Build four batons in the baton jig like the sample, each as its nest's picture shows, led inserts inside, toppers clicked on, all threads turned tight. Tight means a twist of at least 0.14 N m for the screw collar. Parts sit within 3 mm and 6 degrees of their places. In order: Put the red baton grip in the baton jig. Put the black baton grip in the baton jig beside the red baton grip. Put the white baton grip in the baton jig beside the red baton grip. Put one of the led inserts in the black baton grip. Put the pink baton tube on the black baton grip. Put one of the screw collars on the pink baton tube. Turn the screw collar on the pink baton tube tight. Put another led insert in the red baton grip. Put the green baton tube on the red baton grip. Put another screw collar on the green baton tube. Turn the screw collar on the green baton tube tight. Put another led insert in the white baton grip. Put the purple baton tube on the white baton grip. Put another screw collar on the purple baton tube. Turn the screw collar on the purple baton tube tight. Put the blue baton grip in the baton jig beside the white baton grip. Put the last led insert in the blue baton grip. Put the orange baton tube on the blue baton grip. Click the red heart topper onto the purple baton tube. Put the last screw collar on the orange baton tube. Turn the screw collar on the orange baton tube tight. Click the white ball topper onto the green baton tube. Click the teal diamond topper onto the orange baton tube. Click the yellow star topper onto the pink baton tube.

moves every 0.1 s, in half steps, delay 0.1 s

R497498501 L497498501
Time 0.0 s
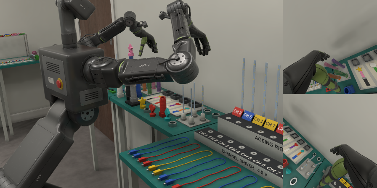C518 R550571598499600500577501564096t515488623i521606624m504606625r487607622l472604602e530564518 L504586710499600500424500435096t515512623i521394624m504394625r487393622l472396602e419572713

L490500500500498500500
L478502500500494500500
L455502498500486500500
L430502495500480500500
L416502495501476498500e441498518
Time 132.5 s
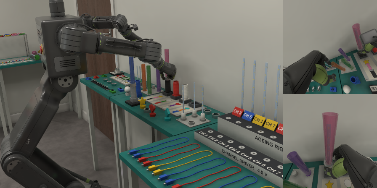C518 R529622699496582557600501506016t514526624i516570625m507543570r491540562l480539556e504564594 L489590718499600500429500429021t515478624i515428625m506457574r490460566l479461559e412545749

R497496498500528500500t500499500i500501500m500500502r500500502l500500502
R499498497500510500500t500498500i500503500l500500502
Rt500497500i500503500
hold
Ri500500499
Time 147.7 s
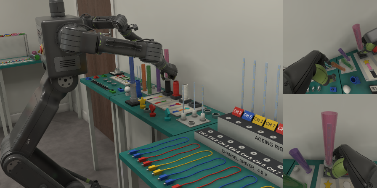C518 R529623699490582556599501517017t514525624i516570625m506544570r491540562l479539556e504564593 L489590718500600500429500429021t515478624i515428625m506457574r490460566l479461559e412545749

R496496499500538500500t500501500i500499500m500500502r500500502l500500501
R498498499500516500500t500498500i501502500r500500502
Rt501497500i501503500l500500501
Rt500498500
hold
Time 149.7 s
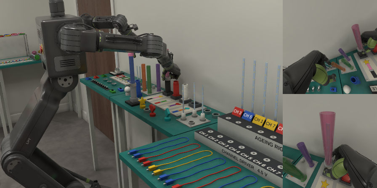C518 R530623699469582548585501552020t515522624i515571626m506543574r490540566l478540559e506557593 L489590718500600500429500429021t515478624i515428625m506457574r490460566l479461559e412545749

R493498495500526500500t501506499i501492498m500500499r500500499l501500499e498522492
R492498494500544500500t501511498i501487497m500500497r500500497l501500497e493546493
R493498495500556500500t501514497i501486497e486550503
R495496497501564498500t501514497i501486497m500500497r500500497e482536522
R492496497501572498500t502515497m500500497r500500497l501500498
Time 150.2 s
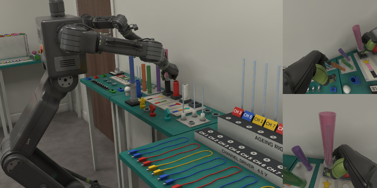C518 R529623699480582553594502533018t515523624i515569625m506543572r490540564l479540557e505564592 L489590718500600500429500429021t515478624i515428625m506457574r490460566l479461559e412545749

R491496499501560498500t501507499i501493499m500500499r500500499l500500499
R494498498501534498500t500499500i501500500m500500502r500500501l500500501
R499498497500512500500t500497500i500502500m500500502
R499498497t501496500i500503500
Rt501497500
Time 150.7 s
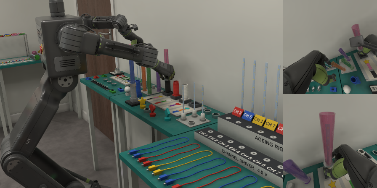C518 R529623699507582557599500487019t514522624i516570626m506543571r490540562l479540556e500569599 L489590718500600500429500429021t515478624i515428625m506457574r490460566l479461559e412545749

R497498498500500500500t500499500i500503500m500500501r500500501
Rm500500502r500500502l500500501
R501498498500478500500t500498500i499503499m500500502l500500502e510488485
R506500499499440502500m500500502r500500502
R507498497500426500500i500502500
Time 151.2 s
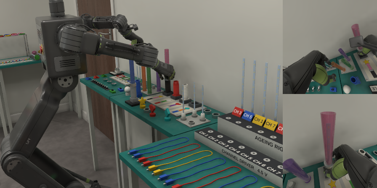C518 R529623699504582557600501492025t514519624i515574626m506543573r490540564l478540558e501568598 L489590718500600500429500429021t515478624i515428625m506457574r490460566l479461559e412545749

R505496496501442498500e518472471
R504494498500458500500l501499501
R500496500500462500500
R500498500502462501500
R502498497502468501500t501505500i500495500
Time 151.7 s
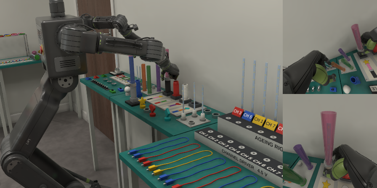C518 R529623699475582551591501542027t514518624i515576625m506543574r490540566l479539560e506561592 L489590718499600500429500429021t515478624i515428625m506457574r490460566l479461559e412545749

R502494497
Ri500495500
R497496498500498500500t500504500i500495500
Ri500495500
Rt500501500i500498500
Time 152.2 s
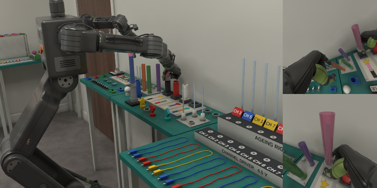C518 R530623699468582548584501555021t515522624i515572626m506543574r490540566l479539560e506558593 L489590718499600500429500429021t515478624i515428625m506457574r490460566l479461559e412545749

Rt501507499i501491498m500500499r500501499l500500499
Rt501515497i502485496m500500497r500500497l500500497
R497500498500506500500t501518495i502482494l501500497
R495500497500520500500i502483495m500500497r500500497e498514496
R493498495500532500500t502519495i502482495m500500497r500500497l501501497
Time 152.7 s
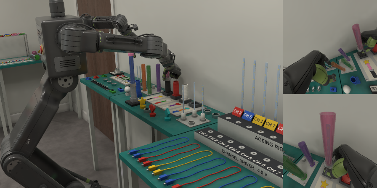C518 R530623700468582548584501554017t515524624i516568625m506543571r490540563l479539557e506558593 L489590718499600500429500429021t515478624i515428625m506457574r490460566l479461559e412545749

R495498494500540500500m500500497
R495498494500548500500m500500497r500500497l500500498
R495498497501546498500m500500497r500501497l500500498
R497498498501526498500
Rt504518496i502481495m500500497r500501498l500501498
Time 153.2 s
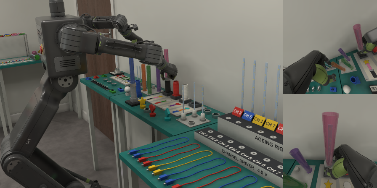C518 R529623699488582556598501520017t513524624i515569625m506544567r490540559l479539554e504566592 L489590718499600500429500429021t515478624i515428625m506457574r490460566l479461559e412545749

hold
hold
R499498497500516500500t505518496m500501499r499501499l500501499
R499496497500532500500
R497496498500538500500
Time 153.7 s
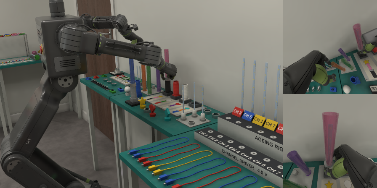C518 R529623699492582557599501513017t514524624i515569626m506544564r490541557l479541552e503567593 L489590718499600500429500429021t515478624i515428625m506457574r490460566l479461559e412545749

R497496498501536498500m500501499r500502499
R497496498499524497500
hold
Rt507518495
hold
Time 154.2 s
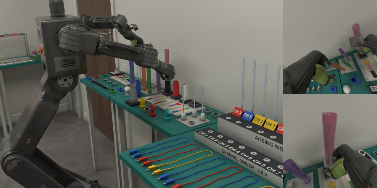C518 R529622699506582557599500489018t512524624i515569626m506545563r490543556l478541551e500570599 L489590718500600500429500429021t515478624i515428625m506457574r490460566l479461559e412545749

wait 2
Rt504509499i501491498
Rt500500501i500499500
Rt500498500i500502500
R499498497t500497500i500504500
Rt501494499i500507499m500499503r500499502l500499502
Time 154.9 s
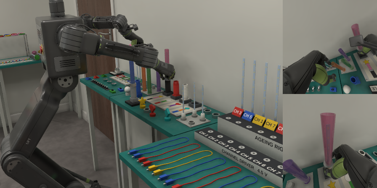C518 R529622699506582556599500489021t512522624i515570626m506545562r490543556l478541551e500570599 L489590718500600500429500429021t515478624i515428625m506457574r490460566l479461559e412545749

Rt502494500m500499506r500497503l501497503
Rt502497500i500503500r500499505l500498505
Rm500500506r500499503
Rt501501500m500500505r500500502l500500502
Rm500499505r500500502l501500502
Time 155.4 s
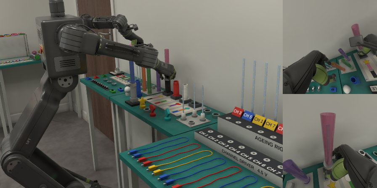C518 R529622699507582556599500488028t514517624i515576626m506544570r490541561l478539556e500570599 L489590718500600500429500429021t515478624i515428625m506457574r490460566l479461559e412545749

Rr500500502
Rr500500502l501500502
Rr500500502l500500502
R498494492r500500502
R495488479r500500502
R492482463t500505501i500495500r500499502
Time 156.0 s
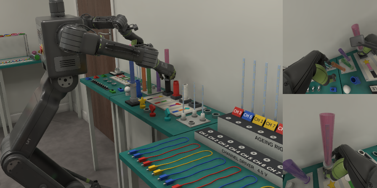C518 R529622699507582556599500488027t515517624i515576626m506543574r490541564l478539559e501570599 L489590718500600500429500429021t515478624i515428625m506457574r490460566l479461559e412545749

R486480444
R475484424i500495500e521492434
R461494405t500503499i500496499e520494419
R456500392499498502500t501509498i501490498m500500498r500501498l501501499
R457504383t500501500i500499500m500501500r500501500l501500500
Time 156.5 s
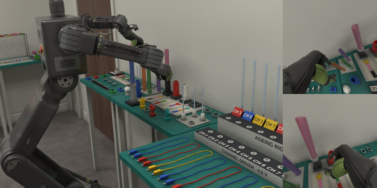C518 R522619679507582556599500488018t515523624i516569625m506543574r490540566l478539559e506569583 L489590718499600500429500429021t515478624i515428625m506457574r490460566l479461559e412545749

R465506378497498501500i499502501e499498392
R472510376497496501500r500500501l500500501e491492387
R481508377m500500501e483486381
R490508374497496501500e472480379
R502508375497496501500e461474373
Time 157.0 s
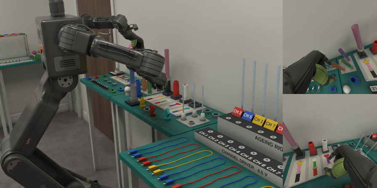C518 R515621646505583555600500491018t515524625i515570626m506544574r490541566l479539560e504568552 L489590718500600500429500429021t515478624i515428625m506457574r490460566l479461559e412545749

R511508376497496501500e450466375
R521508378497494501500e440458383
R533508382497494501500
R545508385496494502500 L498498499
R558508392494494501500
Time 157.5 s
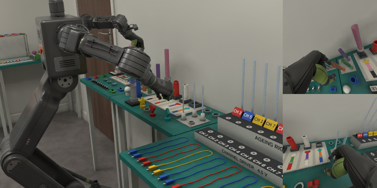C518 R520623616502584554600501495018t515524625i515570626m506544574r490541566l479539560e490558519 L489590718500600500429500429021t515478624i515428625m506457574r490460566l479461559e412545749

R573510402496494499500
R587512414496492499500
R596514435496492499500e504482501
R603520464496492499500e539490532
R600524496496492499500
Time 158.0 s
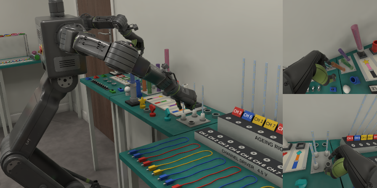C518 R544628590498587550600501502018t515524625i515570626m506544574r490541566l479539560e480551509 L489590718499600500429500429021t515478624i515428625m506457574r490460566l479461559e412545749

R584524527496494499500
R559522538496496499500
R534514536496496499500
R513508524
hold
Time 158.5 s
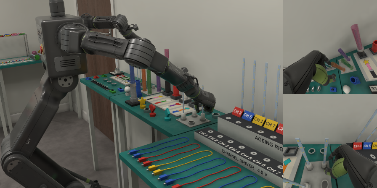C518 R561634596495588547600501508018t515524625i515570626m506544574r490541566l479539560e494551523 L489590718499600500429500429021t515478624i515428625m506457574r490460566l479461559e412545749

hold
R498498499
hold
R498504506t500505499i500496499
R498516513t500509498i501491498m500500498r500500498l500500498
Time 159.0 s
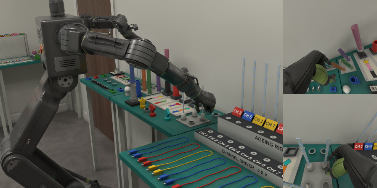C518 R561634597496588547600501507018t515524625i515570626m506544574r490541566l479539560e495552524 L489590718499600500429500429021t515478624i515428625m506457574r490460566l479461559e412545749

R497524515t500504499i500496499m499500500r500499500l500500499
R498526510t501506499i501494499m500500498r500500498l500500499
R498518506501500498500t500497501i500503501m500500501r500500501l500500501
hold
Rt500496501i499504501
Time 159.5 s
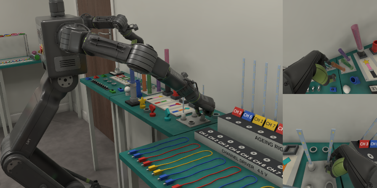C518 R561640600496588547600501508008t515530624i516563625m506544573r490540565l479539559e496557527 L489590718499600500429500429021t515478624i515428625m506457574r490460566l479461559e412545749

hold
Rt500505500i500496500
Ri500495500
Rt500506500i500495500
Rt499500500i500497500
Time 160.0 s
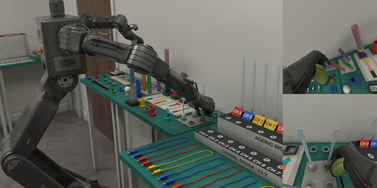C518 R561640600496588547600501508008t515531624i515563626m506544574r490540566l478539559e496557527 L489590718499600500429500429021t515478624i515428625m506457574r490460566l479461559e412545749

Rt500505498i501494498r500500499
Rt501511496i502490496m500500497r500500497l501500497
Rt502515495i502487495
Rm500500497r500500497
Rm500500497r500500497l501500498
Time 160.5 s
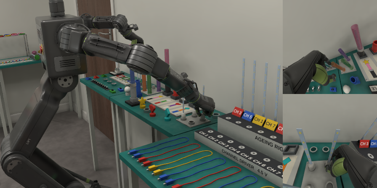C518 R561640600496588547600501508006t515532624i516562625m506544571r490540563l479539557e496557527 L489590718499600500429500429021t515478624i515428625m506457574r490460566l479461559e412545749

R497500501t501513496m500500497l501500498
Rm500500497r500500497l500500498
Rm500500497r500500497l500500498
hold
Rm500500497r500501497l500501498
hold
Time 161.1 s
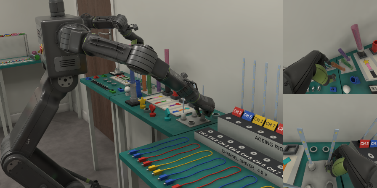C518 R561641600496588547600501508006t515532624i515561625m507544566r491540559l479539553e496558527 L489590718499600500429500429021t515478624i515428625m506457574r490460566l479461559e412545749

R498490499m500500497r499501498
R497478498
R491456499m500501498r499501499l500501499e500466490
R484430501e494456481
R474406509e487452474
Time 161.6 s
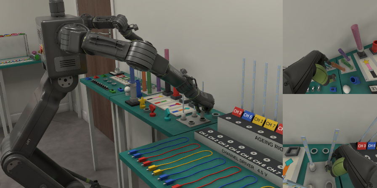C518 R560634600496588547600500507006t515532624i515561625m507545563r490542556l478541551e496554526 L489590718499600500429500429021t515478624i515428625m506457574r490460566l479461559e412545749

R463392515499500502500r500502499
R460386523
R462384534
R467388548e501458503
R475394561
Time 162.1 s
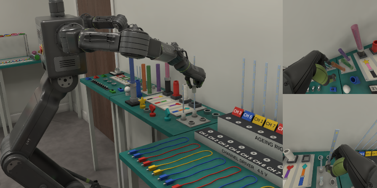C518 R551605606496588547600501507006t515532624i515561625m507545562r490543556l478541551e491542518 L489590718499600500429500429021t515478624i515428625m506457574r490460566l479461559e412545749

R482402575
R486416590
R491440604
R496466614e550472596
R497494620e548482606
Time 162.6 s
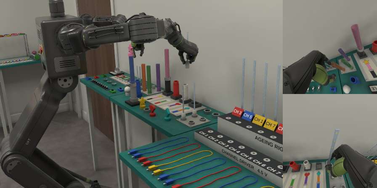C518 R548584630495588547600501507006t515532624i515561625m507545562r490543556l478541551e499532530 L489590718499600500429500429021t515478624i515428625m506457574r490460566l479461559e412545749

R496518619e543502610
R490540612e535520607
R486554605e526528603
R482568597501500498500e518540600
R479576590e510548597
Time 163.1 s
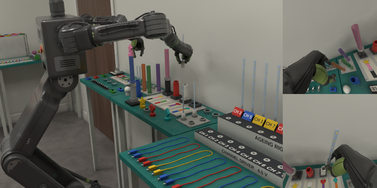C518 R547591658495588546600502508006t515532624i515561625m507545562r490543556l478541551e509533560 L489590718499600500429500429021t515478624i515428625m506457574r490460566l479461559e412545749

R477574579e504552586
R477568562e499546568
R479554544
R484544530
R489522519
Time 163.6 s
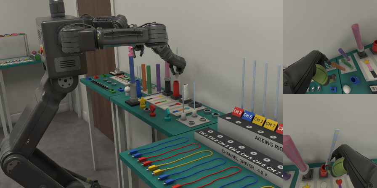C518 R540612679495589546600501508006t515532624i515561625m507545562r490543556l478541551e510545581 L489590718500600500429500429021t515478624i515428625m506457574r490460566l479461559e412545749

R494508505
R498500499
hold
hold
R497498501492500497500
R497498505476500496500
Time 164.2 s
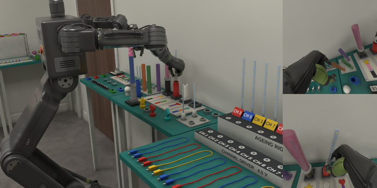C518 R540614681496588546600501508006t515532624i515561625m507545562r490543556l478541551e509548584 L489590718500600500429500429021t515478624i515428625m506457574r490460566l479461559e412545749

R497500508467500494500
R498502510465500495500
R498502510471500497500
R497500508484500499500e487492540
R499500502503500499500
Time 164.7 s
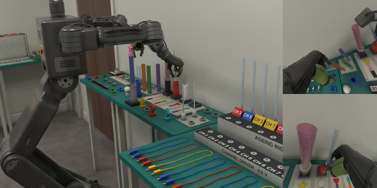C518 R539615683499598522600499508006t515532624i515561625m507545562r490543556l478541551e506545597 L489590718499600500429500429021t515478624i515428625m506457574r490460566l479461559e412545749

R500498493523500502500
R500502483532500503500
R501504481532500503500
R499506484528500502500
R497506491519500501500
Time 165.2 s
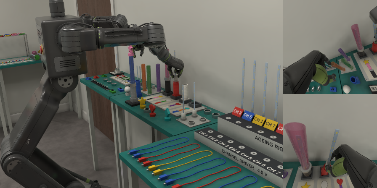C518 R540616682498592538600499508006t515532624i515561625m507545562r490543556l478541551e508547589 L489590718499600500429500429021t515478624i515428625m506457574r490460566l479461559e412545749

R497508493509500501500
R499510497504500501500
R499510497
R499508497e499502502
R501508496e499500509
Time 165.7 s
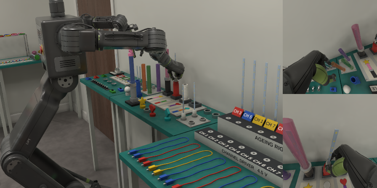C518 R539619682497588547600499508006t515532624i515561625m507545562r490543556l478541551e509551584 L489590718500600500429500429021t515478624i515428625m506457574r490460566l479461559e412545749

R499506497
hold
hold
hold
Rt502511497i502491497 L512508496500496500500
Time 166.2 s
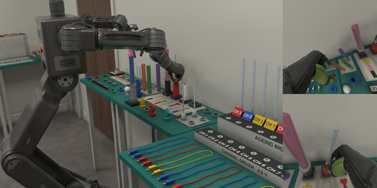C518 R539621681497588547600499508006t515532624i515561625m507545562r490543556l478541551e509551585 L489590718499600500429500429021t515478624i515428625m506457574r490460566l479461559e412544749

Rt501504499i501496499 L528520495500490500500
R499500497t500499500i500501500 L547534491500482500500
R499498494t499497500i499503500 L560544488501478498500
R500492486t500497500 L551536489503482499500
R501484474t500499500i500500499 L533522491502488501500
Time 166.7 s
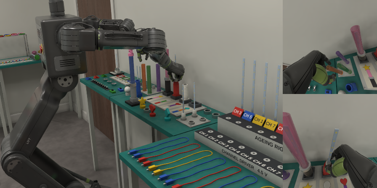C518 R539621681497588547600499508008t515531624i516563625m507545562r490543556l478541551e509551585 L497596717500600500436500423021t515478624i515428625m506457574r490460566l479461559e423548745

R505474455502494501500t500493500i500507500m500499503r500498502l500499502 L513508495
R513470436502486501500t500489500i500511500m500498507r500499504l500499503
R532476415504476501500t500489500i500511501m500499509r500498507l501497504e505472409 L498498496499500497500
R548488402508470503500l501499505e499468407 Le499496502
R552500407507472505500m500500505r500500504
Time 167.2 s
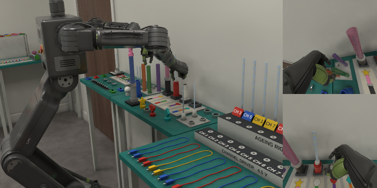C518 R543615668492588548598499517024t515520624i515574625m507543569r490542560l478540554e511546569 L503601716500600500442500418021t515478624i515428625m506457574r490460566l479461559e428551742

R550506421505478503500r500500502l500500503
R540520433503482502500r500500502 L497502501
R531510451503486499500l500500502
R522508464502490501500r500500502e499482504
R518508474500494500500r500499501
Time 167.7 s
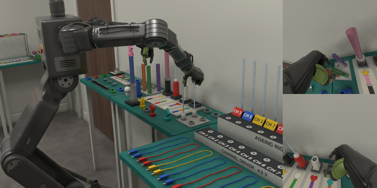C518 R554618648480585549593501536028t515517624i515576625m507543574r490541564l478539559e509538557 L503601716500600500442500418021t515478624i515428625m506457574r490460566l479461559e428549742

R517512473500494500500r500499501
R516512470502492501500
R517512468502492501500
R528524456503490499500
R542540439503488499500
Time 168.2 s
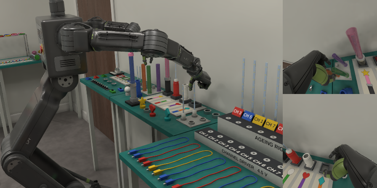C518 R561621639476584549591501542028t515517624i515576625m507543574r490540566l478539560e508550550 L503601716500600500442500418021t515478624i515428625m506457574r490460566l479461559e428549743

R546558430502488501500
R538564441502488501500
R525558461501492498500
R511540481501496498500
R502522494
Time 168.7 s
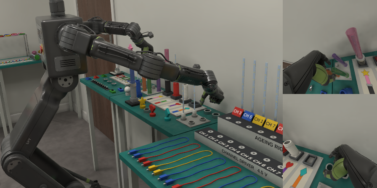C518 R571635625470583548586502550028t515517624i515576625m507543574r490540566l478539560e504570553 L503601716500600500442500418021t515478624i515428625m506457574r490460566l479461559e428549742

hold
hold
hold
hold
hold
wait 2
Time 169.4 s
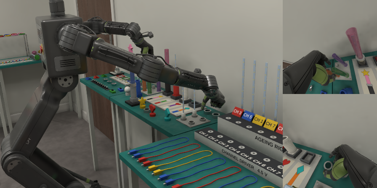C518 R572639624471583548586501551028t515517624i515576625m507543574r490540566l478539560e503573555 L503601716500600500442500418021t515478624i515428625m506457574r490460566l479461559e428549742

L498514499502500501500t500499500i500501500
L498528499t500494499i500506499m500500499r500500498l500500499
L498534499t500499500i500501500m500500501r500499500l500501500
L497532498t500495499i500505499m500500499r500500499l500500499
R497496501 L498518499t500501500i500500501m500500501r500500501l500500501
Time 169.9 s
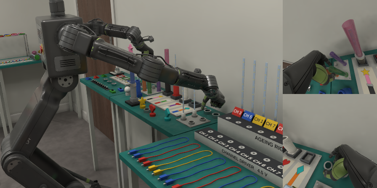C518 R572639624471583548586501551028t515517624i515576625m507543574r490540566l478539560e503573555 L503606716499600501442500418016t515475623i515431625m506457574r490460565l479461559e428552742

L497506501t500495499i500505499m500500499r500500499l500500499
L497498501t500501501i500500501m500500501r500500501l500500501
Lt500495500i500505499m500500499r500500498l500500499
Lt500499501i500502501m500500501r500500501l500500501
Lt500498501i500503501
